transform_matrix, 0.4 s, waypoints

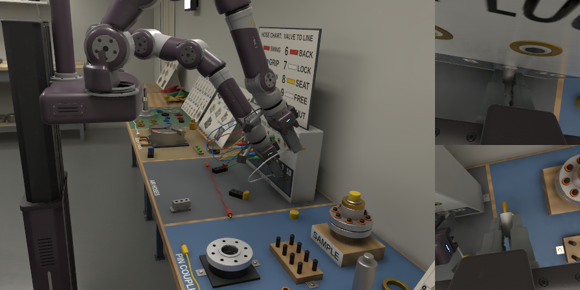R 546 -280 237, 56 0 -83, -1 -100 0, 13. L 590 -115 85, 54 1 -84, 0 -100 -1, 13. Base. Camera 23 -1125 550, 31 90 -31, 95 -31 4
right matrix: 0.831 -0.006 0.555 0.546 -0.006 -1.000 -0.002 -0.280 0.555 -0.001 -0.832 0.237; gripper: 0.013
left matrix: 0.842 -0.001 0.540 0.590 -0.006 -1.000 0.008 -0.115 0.540 -0.010 -0.841 0.085; gripper: 0.013
base: 0.000 0.000 0.000

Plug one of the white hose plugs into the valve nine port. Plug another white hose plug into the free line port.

right matrix: 0.834 -0.014 0.552 0.550 -0.012 -1.000 -0.007 -0.279 0.552 -0.001 -0.834 0.235; gripper: 0.000
left matrix: 0.834 -0.001 0.552 0.594 -0.005 -1.000 0.006 -0.115 0.552 -0.008 -0.834 0.085; gripper: 0.000
base: 0.000 -0.001 0.000
